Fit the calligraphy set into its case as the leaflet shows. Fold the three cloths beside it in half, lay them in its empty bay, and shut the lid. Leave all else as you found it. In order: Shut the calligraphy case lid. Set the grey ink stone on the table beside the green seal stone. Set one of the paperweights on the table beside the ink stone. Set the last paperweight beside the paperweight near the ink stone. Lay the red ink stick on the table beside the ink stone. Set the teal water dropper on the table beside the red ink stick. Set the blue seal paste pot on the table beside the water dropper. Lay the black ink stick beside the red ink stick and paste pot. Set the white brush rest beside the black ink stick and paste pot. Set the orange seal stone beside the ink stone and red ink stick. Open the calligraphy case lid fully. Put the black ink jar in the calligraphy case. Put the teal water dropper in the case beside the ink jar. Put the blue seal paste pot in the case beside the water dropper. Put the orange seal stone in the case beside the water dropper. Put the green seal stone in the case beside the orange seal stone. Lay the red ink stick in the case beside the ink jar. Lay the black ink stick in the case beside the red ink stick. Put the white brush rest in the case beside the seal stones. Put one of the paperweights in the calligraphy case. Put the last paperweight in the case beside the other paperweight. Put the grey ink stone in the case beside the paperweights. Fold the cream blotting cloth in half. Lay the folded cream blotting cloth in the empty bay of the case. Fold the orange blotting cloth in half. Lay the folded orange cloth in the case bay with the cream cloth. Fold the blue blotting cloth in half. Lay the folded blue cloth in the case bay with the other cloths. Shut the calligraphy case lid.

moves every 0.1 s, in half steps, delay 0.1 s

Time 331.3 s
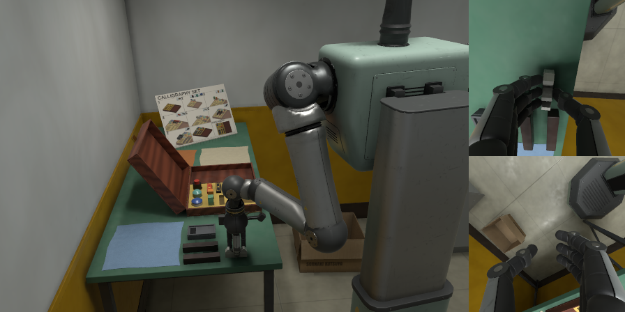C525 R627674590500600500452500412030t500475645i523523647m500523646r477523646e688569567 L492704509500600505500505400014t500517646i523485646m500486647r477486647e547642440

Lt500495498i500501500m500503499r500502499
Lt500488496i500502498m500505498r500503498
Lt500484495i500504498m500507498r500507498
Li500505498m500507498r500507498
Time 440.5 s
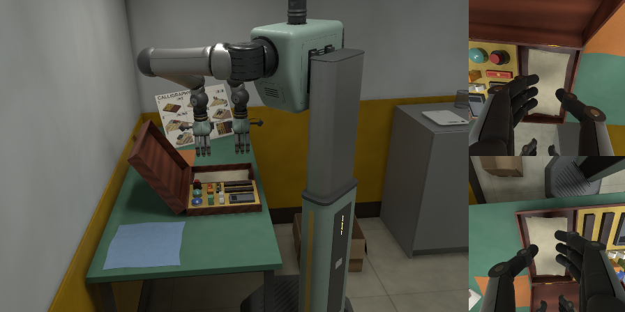C525 R502675644500600500505500400028t500477645i523521646m500522647r477522647e534572700 L459674642500600500495500600028t500524645i523478646m500478647r477478646e427566587

hold
hold
R499500508500504500500t500497500i500504500m500503500r500504500 L500500512500504500500t500504500i500496500m500497499r500497500
R497500516500508500500t500493500i500507500m500506500r500507500 L498500526500508500500t500507500i500493500m500493499r500493500
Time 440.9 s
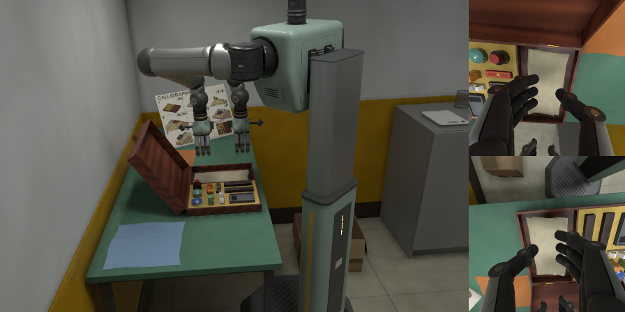C525 R502675645500600500504500400029t500476645i523522646m500523647r477522647e535571701 L459674643500600500496500600029t500524645i523478646m500477647r477477646e427565588

R494502525500512500500t500490500i500510500m500509500r500510500 L495502542500510500500t500510500i500490500m500490500r500490500
R491502533500514500500t500488500i500511500m500511500r500511500 L494504552500514500500t500511500i500489500m500489500r500489500
R487504540500518500500t500488500i500512500m500512500r500511500 L491504567500518500500t500511500i500489500m500489500r500489500
R484504548500520500500i500508500m500508500 L489504579500522500500
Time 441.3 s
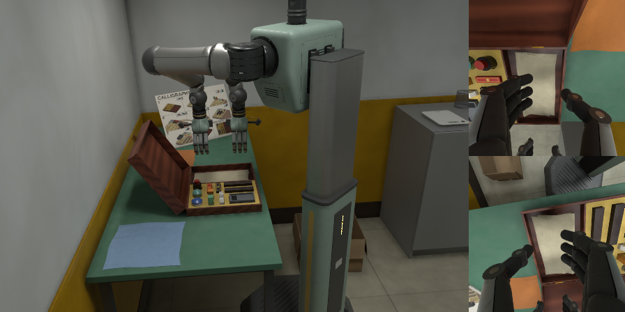C525 R500676651500600500495500400048t500466645i523532646m500532647r477533647e537571703 L457675652501600500505500600049t500534645i523467646m500467647r477467646e430566594

R486504550500522500500 L489504583500522502500
R486504548500522502500 L489506579502522502500t500503500
R488504539500518502500 L492504563502518500500
R492502525500512500500r500501500 L495502542502512500500
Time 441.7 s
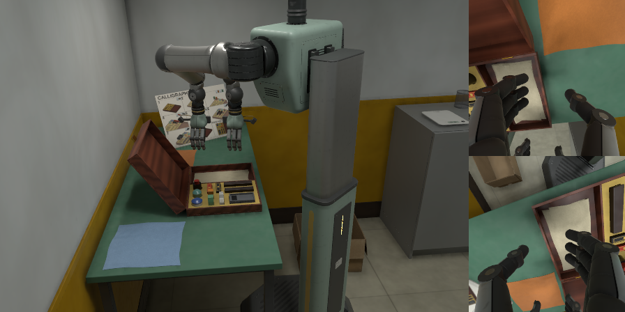C525 R496677663500600500477500403060t500460645i523538646m500538647r477538647e543572707 L454677672500600499523501597061t500540645i523462646m500462646r477461646e441567609

R496500510500506500500 L497498518502506500500
L499498504
hold
hold
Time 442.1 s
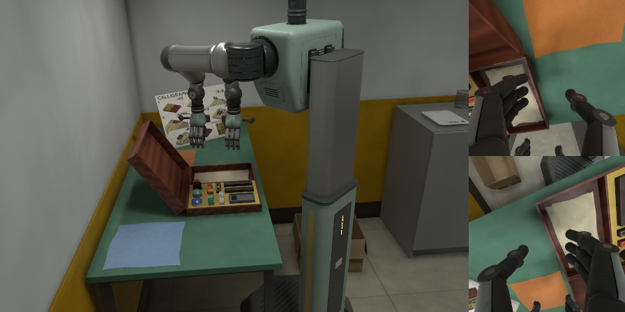C525 R495677664500600500475500403061t500460645i523538646m500538647r477539647e544572707 L454677675500600500525500597061t500540645i523462646m500461646r477461646e443567611

hold
hold
B502499501
B507497504
B514493508
